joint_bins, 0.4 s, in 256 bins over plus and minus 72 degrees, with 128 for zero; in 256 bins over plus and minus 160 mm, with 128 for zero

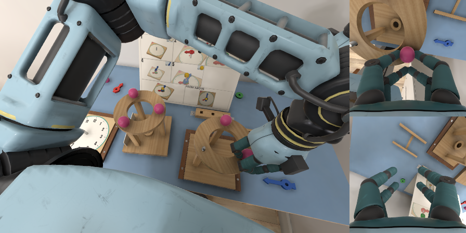R joints 129 42 -115 94 -62 91 94, 483 -202 250, 1 0 -100, -66 75 0, 40, tips 18 -29 131, 19 28 131, -19 27 130, -19 -28 131. L joints 117 -2 -90 104 -60 80 35, 249 -112 200, -8 -4 -100, 36 -93 1, 21, tips 18 18 130, 19 -20 131, -19 -4 126, -19 6 126. Torso joints 542. Head 21 58. Camera 117 24 517, 49 19 -85, 36 -93 0

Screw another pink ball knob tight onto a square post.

128 128 128 128 128 128 128 92 128 128 128 128 128 128 128 128 128 128 128 128 118 127 134 128 119 143 44 15 128 128 128 128 128 128 128 128 128 128 128 128 129 128 128
